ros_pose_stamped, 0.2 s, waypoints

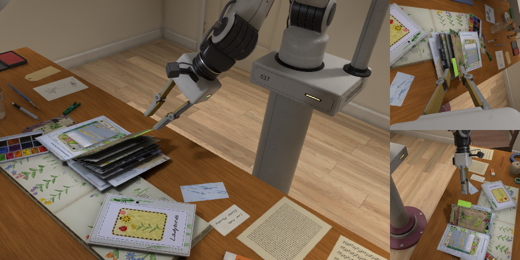R 641 -65 149, 25 -52 -82, -6 -85 52, 28. Camera 1195 472 650, -66 -50 -57, -64 76 8
pose: {position: {x: 0.6412, y: -0.0650, z: 0.1488}, orientation: {x: 0.953, y: 0.007, z: 0.132, w: 0.273}}
gripper: {position: 0.0275}

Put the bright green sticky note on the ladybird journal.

pose: {position: {x: 0.6454, y: -0.0627, z: 0.1485}, orientation: {x: 0.951, y: 0.006, z: 0.137, w: 0.277}}
